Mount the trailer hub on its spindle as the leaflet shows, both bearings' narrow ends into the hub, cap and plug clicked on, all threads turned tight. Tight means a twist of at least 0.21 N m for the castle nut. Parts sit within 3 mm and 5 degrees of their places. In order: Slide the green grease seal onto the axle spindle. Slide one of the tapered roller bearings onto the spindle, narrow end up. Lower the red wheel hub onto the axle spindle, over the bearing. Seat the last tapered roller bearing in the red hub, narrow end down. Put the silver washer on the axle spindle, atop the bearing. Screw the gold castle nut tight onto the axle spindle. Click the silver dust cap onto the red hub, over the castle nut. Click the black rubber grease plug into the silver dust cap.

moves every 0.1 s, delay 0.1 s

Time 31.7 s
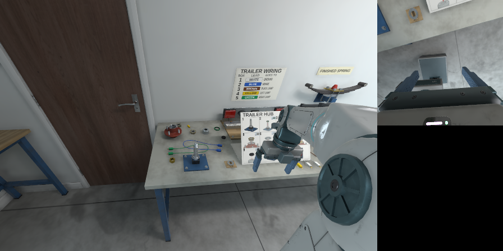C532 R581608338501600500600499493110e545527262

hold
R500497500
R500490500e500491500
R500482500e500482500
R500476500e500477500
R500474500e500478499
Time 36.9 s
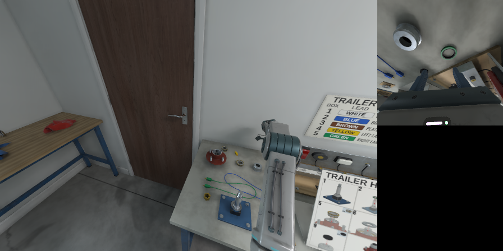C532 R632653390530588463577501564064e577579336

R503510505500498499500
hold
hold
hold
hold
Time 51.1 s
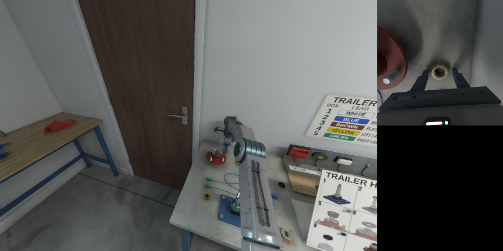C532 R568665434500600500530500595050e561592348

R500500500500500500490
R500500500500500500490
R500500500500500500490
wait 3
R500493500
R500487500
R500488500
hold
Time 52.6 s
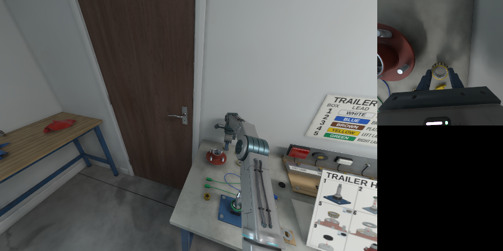C532 R568657431500600500530500595042e561585345

R505479448
R504481446
R503483447
R502482447
R500482447
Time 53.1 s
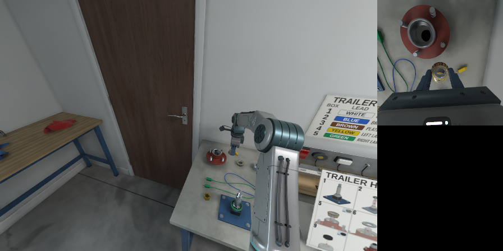C532 R571646406500600501530499595042e564556324

R499482446
R497482447499501501500
R495482447
R493482448
R491481448
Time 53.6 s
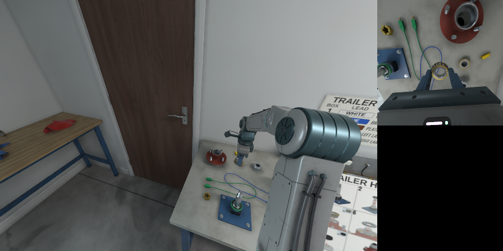C532 R570637377500600501531500595042e560538300

R487481449
R484482450
R482482450
R482482451
R482483453
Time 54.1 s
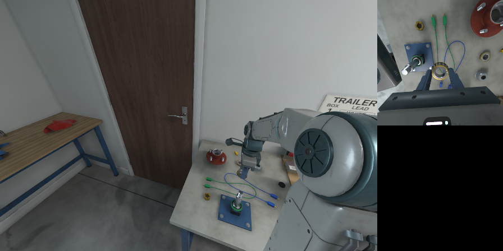C532 R563628350500600500531500595042e548529274

R484487458
R488496470
R493504482
R497505493
R499501498
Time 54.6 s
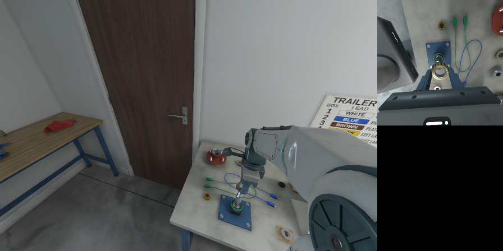C532 R556625331500600500531500595042e538527255

hold
hold
R500510500
R500520500
R500524500
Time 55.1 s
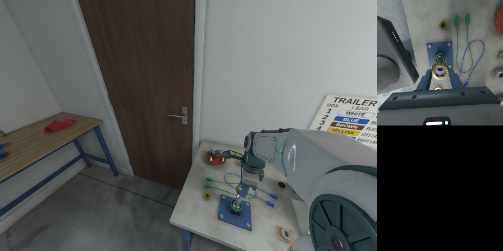C532 R556628330500600500531500595042e538527256

R500522500
R500523499
R500525500
R500529500
R500531500
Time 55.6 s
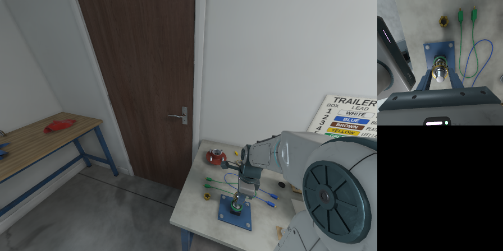C532 R556641330500600500531500595042e542527263

R500526500
R500518499
R500509499
R500503499500500500514
R500500500500500500500
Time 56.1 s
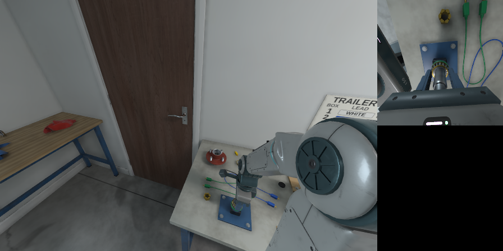C532 R556651330500600500531500595042e546528272

hold
R500500500
hold
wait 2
R496489504500500499500
R491479509500499498500
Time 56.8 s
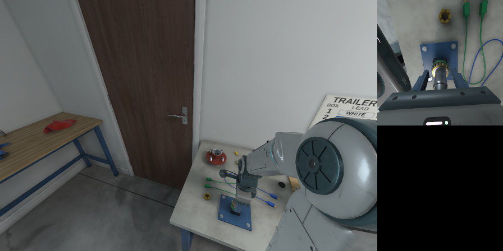C532 R556651330500600500531500595056e546528272

R479481518499498496500
R470489528497497494520
R465494536497496493500
R466495538498496492500
R469496539498496492500
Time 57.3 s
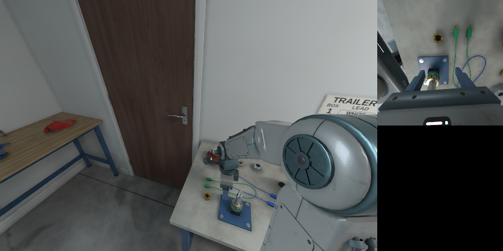C532 R542643344510599497526500597076e545529277

R472497541498496491500
R477496544498496491500
R482495547498496491500e497520547
R491495549498496491500
R500496550498495491500
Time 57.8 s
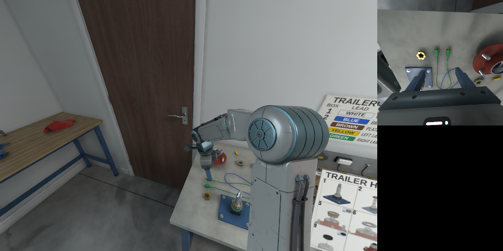C532 R530640367527596495519500598076e544537300

R512496549499495491500
R520496548499496491500
R526496546500496492500
R528496545500496492500
R528497541500497492500
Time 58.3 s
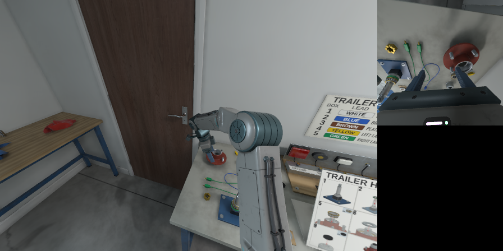C532 R538638393542591495512500599076e542549320

R524500536500497493500
R517505525500498495500
R510508514
R504507506500499499500
R501503502
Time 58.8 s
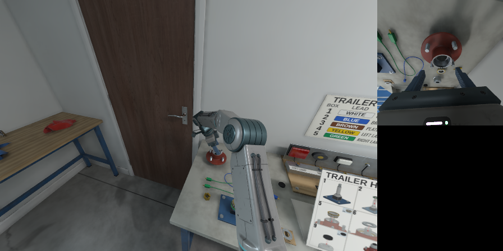C532 R547640407550587495509500600076e542559330

hold
hold
R501507502
R502515504
R501522504
R501523502
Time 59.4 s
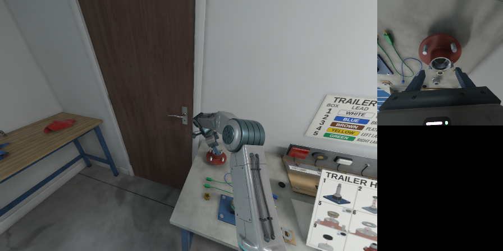C532 R547643408550587496508500600076e542562332

R500520500
R500514500
R500507499
R500502499500500500460
R500501500500500500460
